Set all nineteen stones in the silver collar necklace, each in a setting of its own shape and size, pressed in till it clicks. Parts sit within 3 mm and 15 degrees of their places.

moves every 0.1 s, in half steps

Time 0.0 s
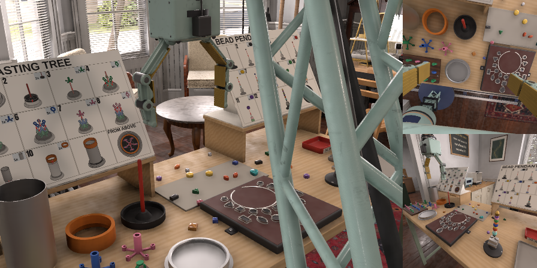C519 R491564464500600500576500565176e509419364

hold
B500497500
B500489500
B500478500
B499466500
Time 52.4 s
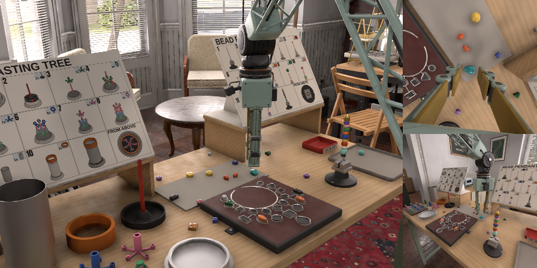C519 R535621541500600500501500600041e557474444

R498536500500502500500
R500534500
R500524500
R500512500
hold
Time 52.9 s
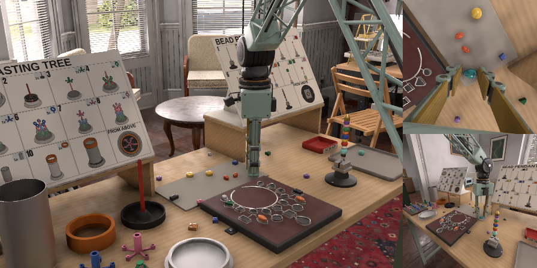C519 R535628541500600499502501600041e556477446

R500500500500500500483
hold
R500500500
hold
hold
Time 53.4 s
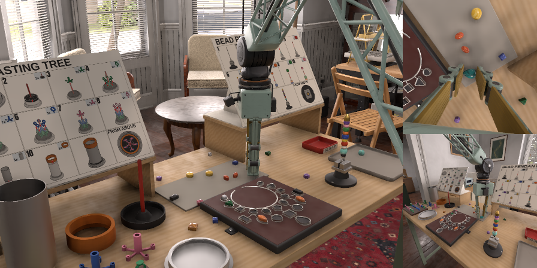C519 R535628541500600500502500600032e556477446

hold
R500498500502500500490
R500490500
R500476496500502500500
R504460484498514500500
R510450469498528500500
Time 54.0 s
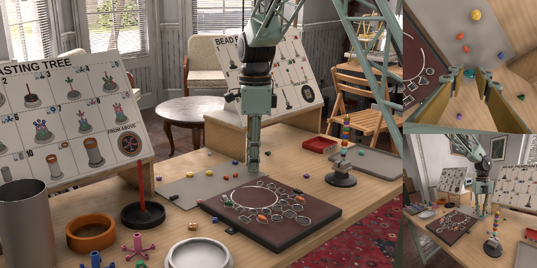C519 R535624540500600500506500600031e556474443

R516452449500546500500
R519464436500560500500
R522474428498566500500
R522480426496566500500
R523486424494566499500
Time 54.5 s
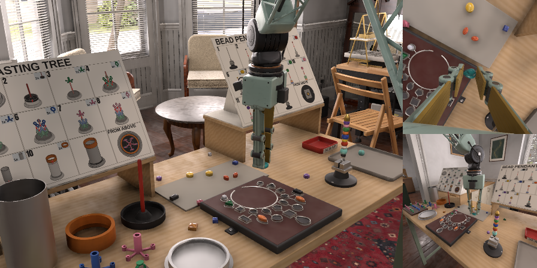C519 R540615524499600502555499584031e560460429

R523488424496568500500
R525492424496568500500
R525494422496568500500
R523496424496566500500
R523498424496566500500
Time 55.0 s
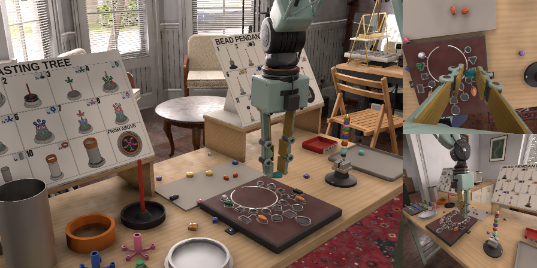C519 R546613504500600502593500536031e564450416

R523500424496566500500
R523504422496566500500
R523506422496568500500
R523508424496568500500
R522510426496566500500
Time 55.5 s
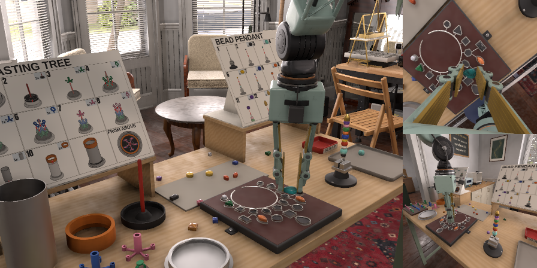C519 R552614484500600502597501476031e567443404

R520514426496566500500
R519520434496566500500
R516524447498562500500
R510522467498550500500
R506516485498534500500
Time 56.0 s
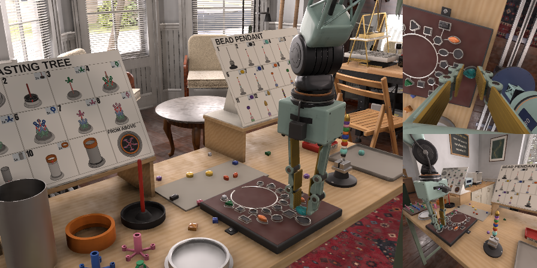C519 R557619469500600501569501428031e569440398

R502510496498516500500
hold
hold
R500506500500500500500
R500512500
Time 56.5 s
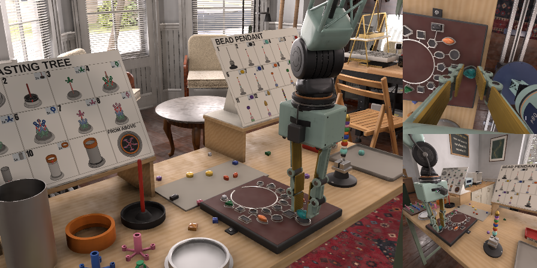C519 R557621468500600500564500423031e569441399

R500514502
R500512500
R500512500
R500510500
R498510500
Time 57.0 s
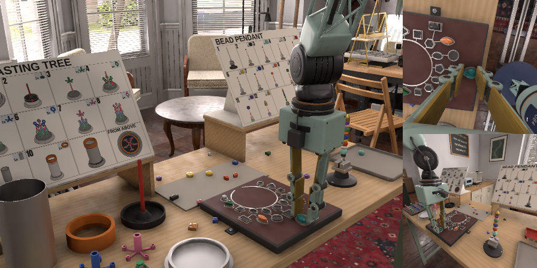C519 R557623468500600500564500423031e569442402

R500514500
R500518500
R498518500
R498518502
hold
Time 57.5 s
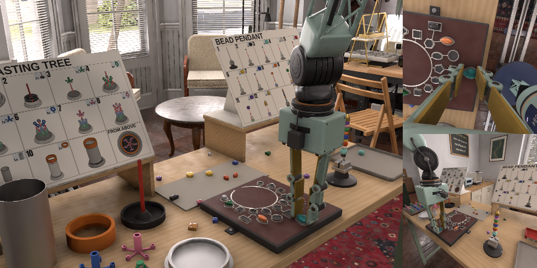C519 R557624468500600500564500423031e568442403

R498508500
R498498500
hold
R498496500500500500500
hold
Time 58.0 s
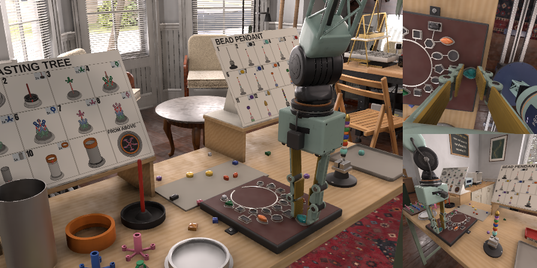C519 R557624468500600500564500423031e568442402

hold
R500500500
hold
hold
hold
R500500500500500500510
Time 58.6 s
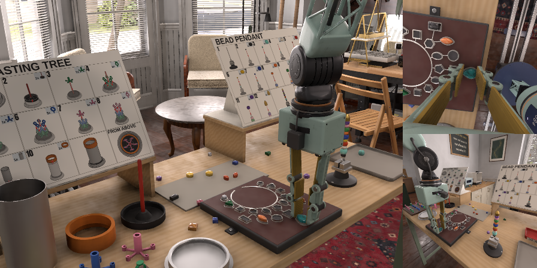C519 R557624468500600500564500423031e568442402

R500500500500500500505
hold
hold
R500500500
R500488500
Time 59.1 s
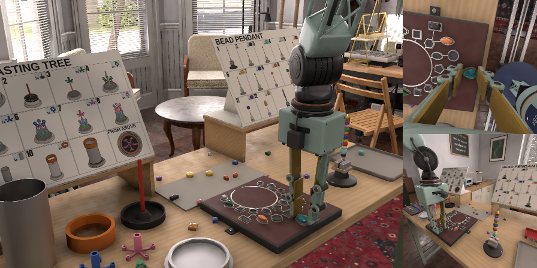C519 R557624468500600500564500423037e568442402

R496474502
R470460501500508500500
R435456503500516500491
R405464503498526500500
R393476502498536500500
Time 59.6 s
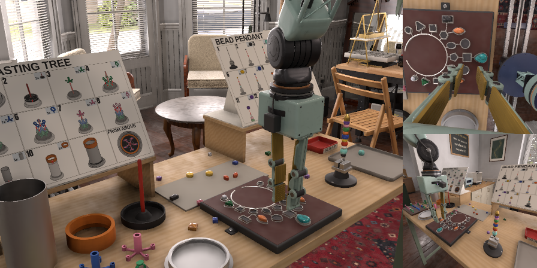C519 R543614469501600500552500415029e564439395

R387490503498540502500
R387496501500542502500
R387502503500542504500
R385506503500542504500
R387512503500542504500
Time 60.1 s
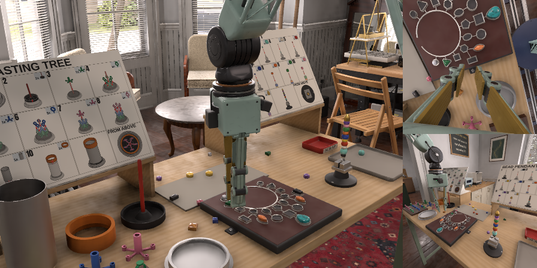C519 R514614470502600500517499401028e549443397

R387518501502542504500
R399526501501540506500
R413530500501540506500
R441532501499534506500
R468528502500524504500
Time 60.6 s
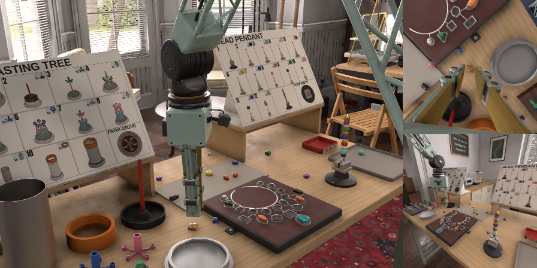C519 R492620470502600500483500402028e535449402

R490518501500512504500
hold
hold
R502502500
hold
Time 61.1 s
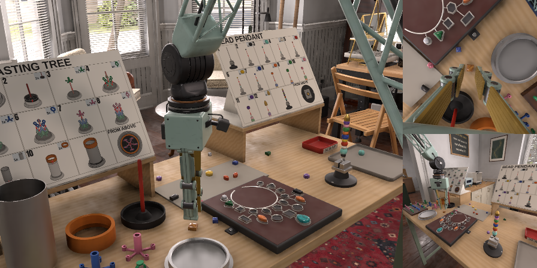C519 R492622470501600500480500402028e534450403

hold
R498514498502504500500
R500526498502506500500
R500536500500506500500
R500534500
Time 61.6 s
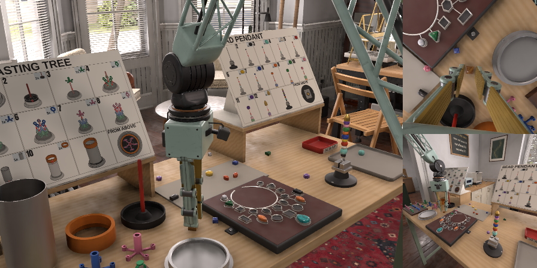C519 R492627470501600500476500403028e532452405

R498524500500502502500
R500512500
hold
hold
hold
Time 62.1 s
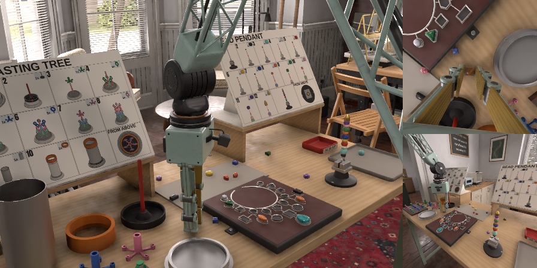C519 R492630470500600500476500403028e531454408

R500500500500500500483
hold
hold
hold
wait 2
R500494500
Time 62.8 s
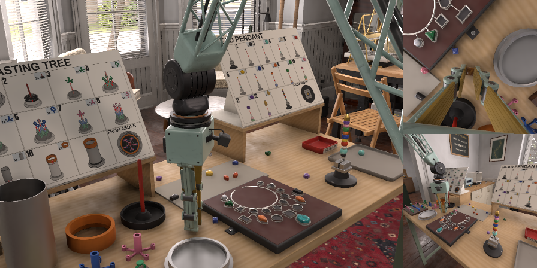C519 R492630470500600500476500403019e531453407

R500482500
R512462499500504500500
R536442502500510500500
R562436505500516500500
R584448507498524500500
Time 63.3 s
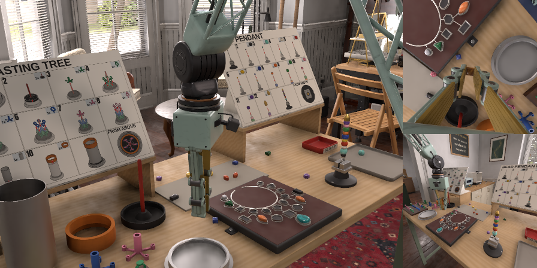C519 R498619470499600501469500405019e539447401

R598468509498528498500
R603480512498530496500
R606490510498530496500
R606496510498530496500
R606504510500530496500
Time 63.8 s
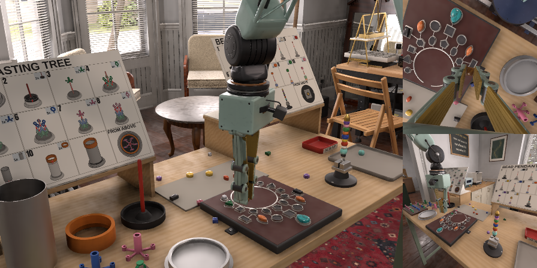C519 R525614473498600500446499416019e555442399

R604508510500530496500
R598516509501528494500
R586524508499528494500
R564528507501526494500
R538524504500520496500
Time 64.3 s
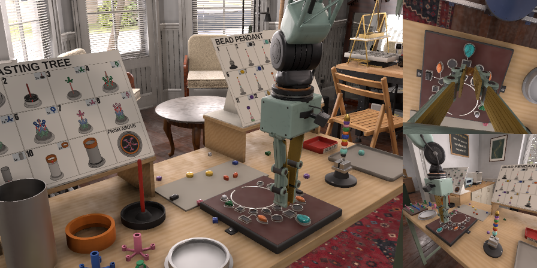C519 R548618475498600499426498433019e565442402

R516518502500510496500
hold
R500504500
hold
hold
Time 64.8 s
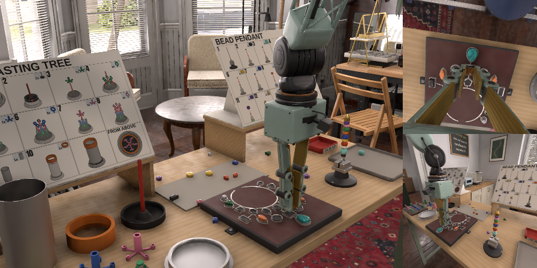C519 R550620475500600500423500436019e565443404

R502506500
R502512500
R502514500
R500512500502502500500
R500510500
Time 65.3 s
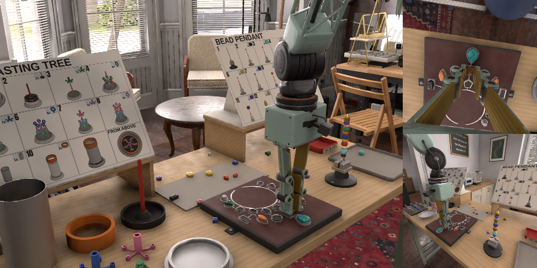C519 R550623475500600500423500436019e565444405

R500510500
R500510502
R500514502
R500518502
R500518502
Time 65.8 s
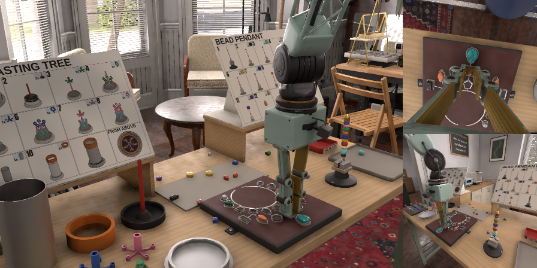C519 R550624475500600500423500437019e564445406

R502518502
hold
R502508500
R502498500
hold
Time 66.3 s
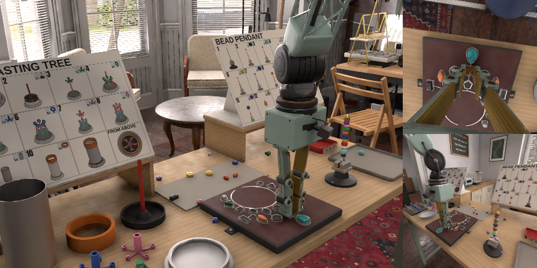C519 R550624475500600500423500437019e565445406

R502496500
hold
hold
R500500500
hold
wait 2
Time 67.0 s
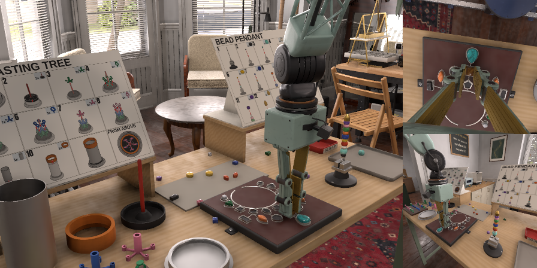C519 R550624475500600500423500437019e565445406

R500500500500500500510
R500500500500500500505
hold
hold
R500494500
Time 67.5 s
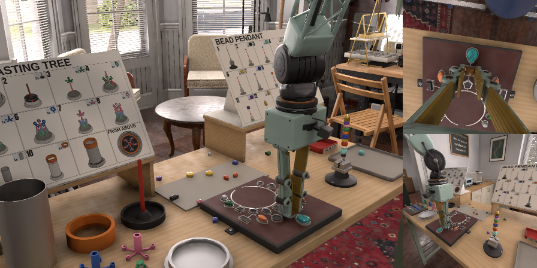C519 R550624475500600500423500437024e565445406

R502480500
R494466513500498500500
R473454541500494500500
R450456569498490500506
R436468587498484500500
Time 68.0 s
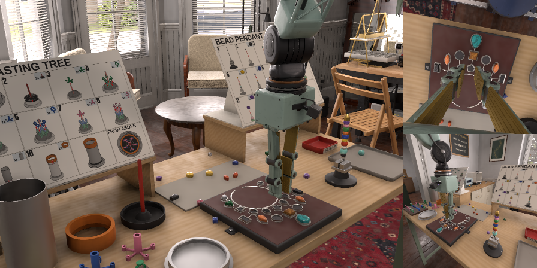C519 R543614484500600500426500433024e563444404

R431484595500480500500
R431492597500478500500
R429494597502478500500
R429500599502478502500
R429504597504478502500
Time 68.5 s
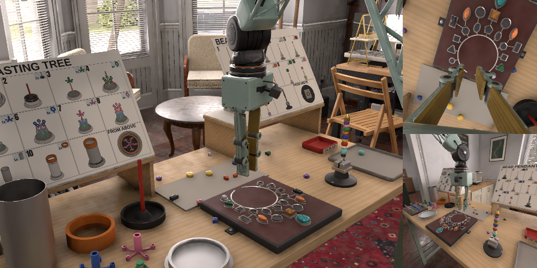C519 R525612509501600498440499420030e554455419

R431508599504478502500
R431510597504478502500
R431516599504478502500
R431522593504478502500
R441528582504478502500
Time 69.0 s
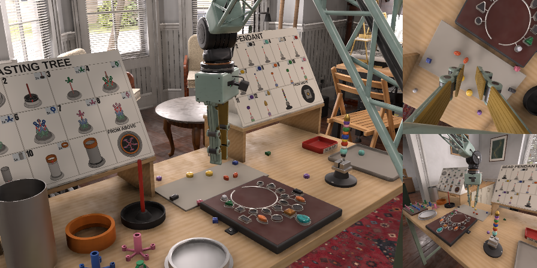C519 R508615534501600498457498410030e543471437

R455530563506480503500
R471530541506486503500
R484524520506490503500
hold
hold
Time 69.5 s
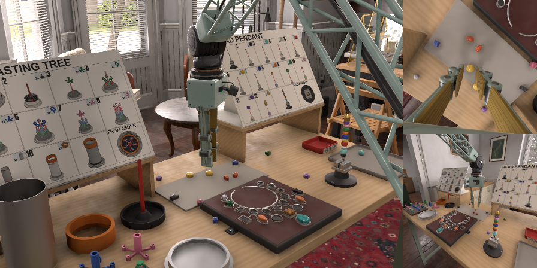C519 R503620541501600499466500406030e538481444

R500500500
hold
hold
R500514500
R500528498
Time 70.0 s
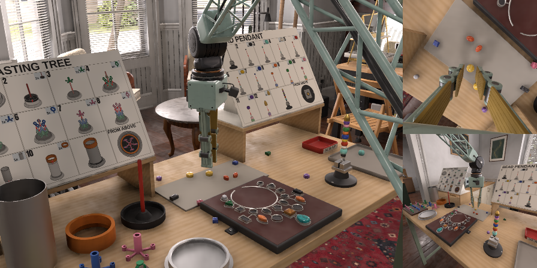C519 R503622541500600500466500406030e539480444

R500538498
R500534498
R500524500
R500514500
hold
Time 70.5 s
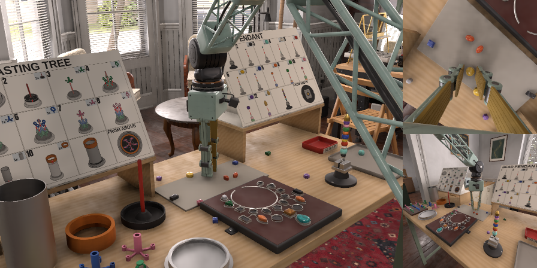C519 R503628541500600500466500406030e538483446

hold
hold
R500500500500500502483
hold
R500500500
hold
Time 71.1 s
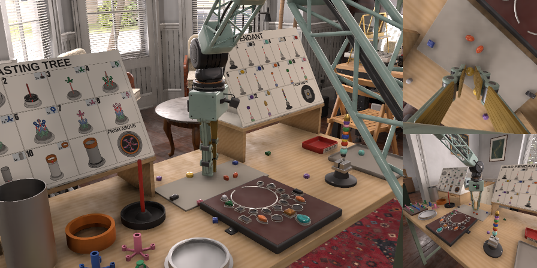C519 R503628541499600500466500406021e538483446

hold
hold
R500494500500500500490
R500482500
R508464487500498500500
R518444466500496498500
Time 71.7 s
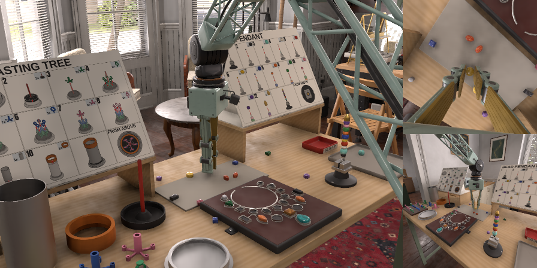C519 R503626541499600500466500406021e539481444

R533440441500490500500
R543450422498486500500
R548470413496484500500
R548478409494482497500
R551484407494482497500
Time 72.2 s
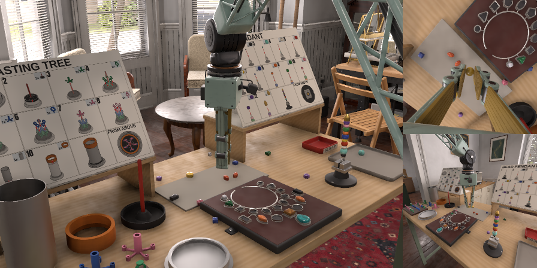C519 R514614521499600502479502402021e547462427

R553490407496482498500
R553496407496482498500
R551498407494482497500
R550500409494482497500
R550504409494482497500
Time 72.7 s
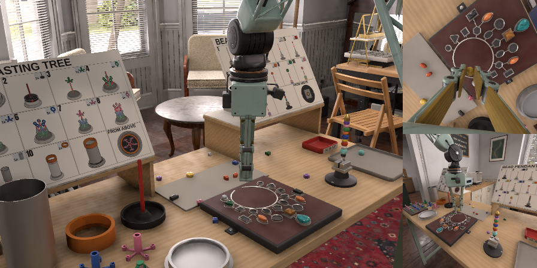C519 R527613497499600502495502400021e555449412

R551508407496484498500
R550514409496484498500
R548518415496482500500
R542526426496482500500
R531528443496486498500
